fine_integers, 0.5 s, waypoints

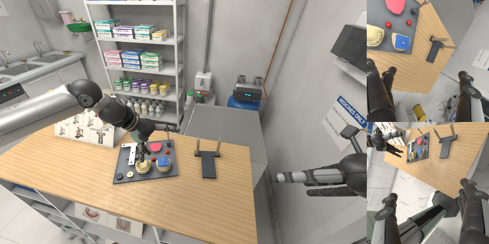R 393 -185 365, 20 64 -74, 42 -74 -52, 126, tips 0 -75 145, 23 74 147, 0 74 147, -23 74 147. L 542 210 247, 38 -44 -81, 45 -68 58, 126, tips 0 76 145, 23 -103 129, 0 -74 147, -23 -103 129. Base. Camera 138 21 695, 76 19 -62, 24 -97 0
39267,-18501,36480,-24163,-4533,-4420,12610,0,-7532,14508,2303,7365,14673,0,7365,14673,-2303,7365,14673,54193,20972,24742,24363,7639,3236,12610,0,7556,14498,2303,-10275,12909,0,-7409,14653,-2303,-10276,12909,0,0,0

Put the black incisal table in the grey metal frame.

39281,-18553,36445,-24157,-4529,-4407,12610,0,-7528,14510,2303,7360,14675,0,7360,14675,-2303,7360,14675,54923,20241,19602,26768,8693,3432,12610,0,7576,14485,2303,-10307,12900,0,-7410,14652,-2303,-10307,12900,13,-2,1
